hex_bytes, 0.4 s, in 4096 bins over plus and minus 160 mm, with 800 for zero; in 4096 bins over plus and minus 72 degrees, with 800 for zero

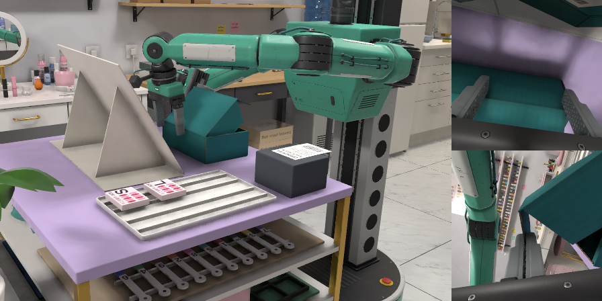R -41 268 1392, 49 -6 -87, -33 91 -24, 1. L -138 339 1273, 11 99 8, -60 0 80, 92. Base. Camera 406, 1 30 95, 100 -3 0

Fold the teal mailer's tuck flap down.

8068908028387FB671FFF8008008008008008002A2800800800
